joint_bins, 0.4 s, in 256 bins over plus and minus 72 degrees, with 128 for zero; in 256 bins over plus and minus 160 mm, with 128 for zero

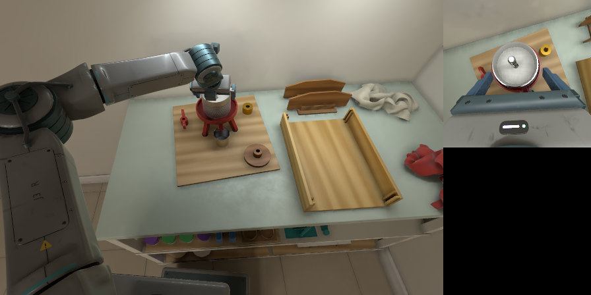R joints -39 78 -80 95 -77 -63 -59, 711 -54 952, 47 -2 -88, -5 -100 0, 110. Torso joints 584. Camera 151 -135 1470, 56 7 -83, 7 -100 -4

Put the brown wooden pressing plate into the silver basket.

125 124 128 153 136 126 108 162 125
